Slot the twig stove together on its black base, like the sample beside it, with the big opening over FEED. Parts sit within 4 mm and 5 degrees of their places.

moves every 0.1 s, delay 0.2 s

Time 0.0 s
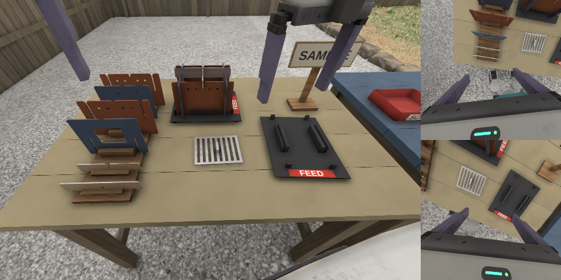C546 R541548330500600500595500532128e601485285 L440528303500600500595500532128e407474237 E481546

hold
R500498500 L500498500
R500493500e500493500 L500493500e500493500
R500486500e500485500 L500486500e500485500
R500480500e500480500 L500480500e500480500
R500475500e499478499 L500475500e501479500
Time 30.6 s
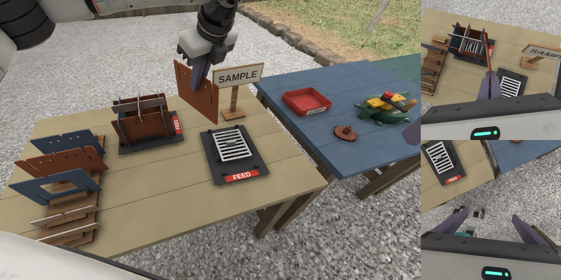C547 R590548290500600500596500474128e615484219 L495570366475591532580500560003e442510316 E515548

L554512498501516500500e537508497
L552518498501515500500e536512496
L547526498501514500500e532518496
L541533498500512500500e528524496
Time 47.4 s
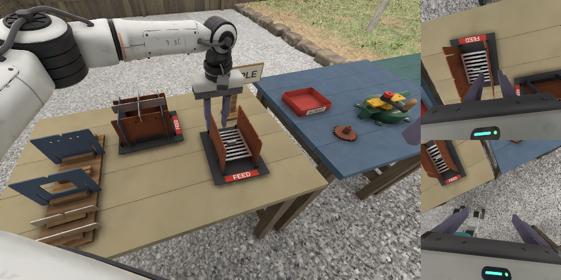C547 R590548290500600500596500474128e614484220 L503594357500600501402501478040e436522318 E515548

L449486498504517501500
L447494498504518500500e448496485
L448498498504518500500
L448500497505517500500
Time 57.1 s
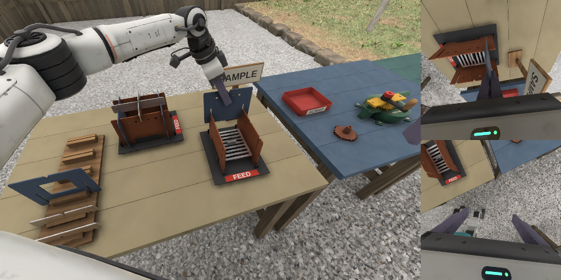C547 R590547290500600500596500474128e614484219 L515595379539591509477500597003e435535319 E515548

L499528500
L500521500
L500514499
L500509499e501501500
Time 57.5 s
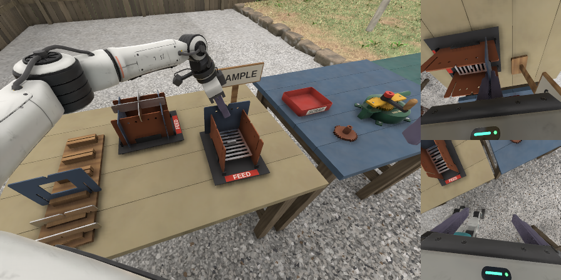C548 R590547290500600500596500474128e614484219 L515609379540591509477500597003e436541319 E515548

L500506500
L500503500
L500501499
hold
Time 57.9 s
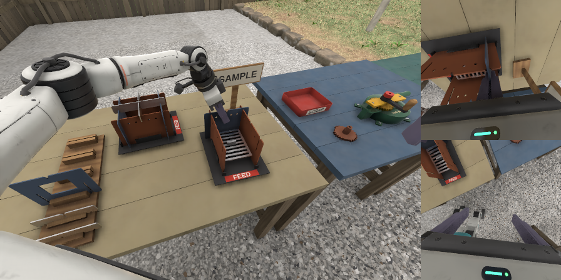C547 R590548290500600500596500474128e614484219 L515614379539591509477500597003e436542319 E515548

hold
L500500500500500500537
hold
hold
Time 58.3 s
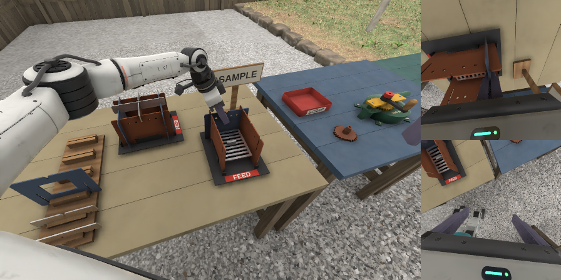C547 R590548290500600500596500474128e615484219 L515614379539592509477500597003e436542319 E515548

hold
hold
hold
L499497500
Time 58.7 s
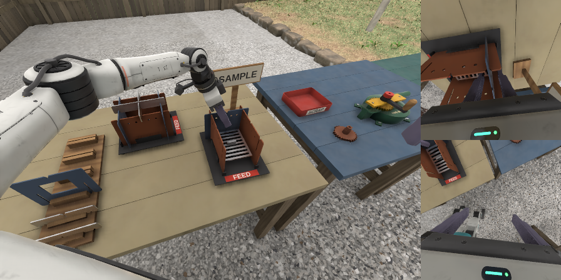C547 R590548290500600500596500474128e615484219 L515614379539591510477500597040e436542319 E515548

L500492500
L500482500
L500472499
L498462499
L496454498
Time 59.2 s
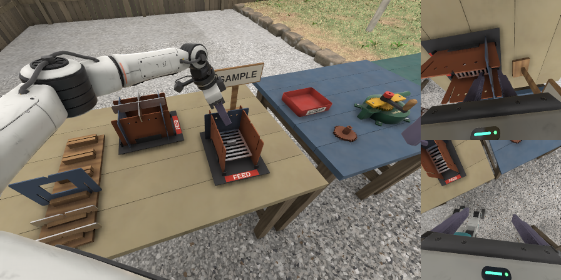C547 R590548290500600500596500474128e615484219 L515608379539591510477500597040e435539319 E515548

L487455493500500501500
L474462485499499503500
L463474480499499504500
L457485476498499504500
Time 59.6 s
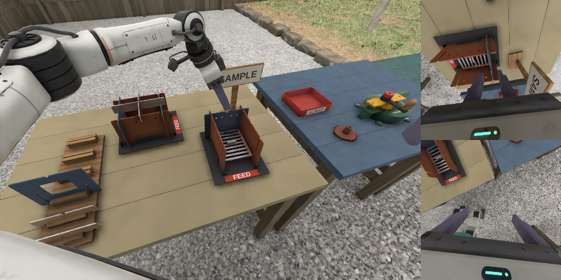C547 R590548290500600500596500474128e614484219 L511590376538592510476499597040e428529318 E515548

L453494474498500504500
L452499474498500505500
L452502474498499505500
L452502474498499505500e463496480
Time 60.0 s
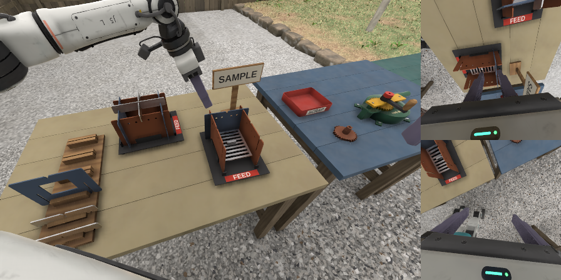C547 R590548290500600500596500474128e615484219 L492583366533594509475499597040e409526312 E515548

L452501474498500505500
L453501473497500505500
L453502473497499505500
L452502474498499505500
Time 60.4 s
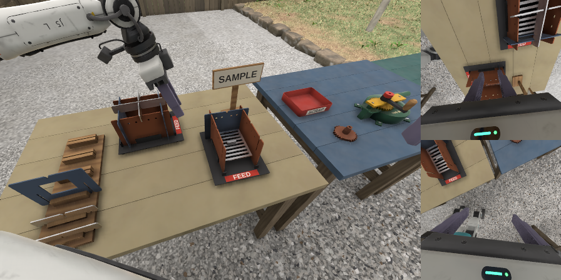C547 R590548290500600500596500474128e615484220 L471584355526596508474499597040e392525303 E515548

L452501474498500505500
L452500474498500505500
L453501474498499505500
L453501474498499505500
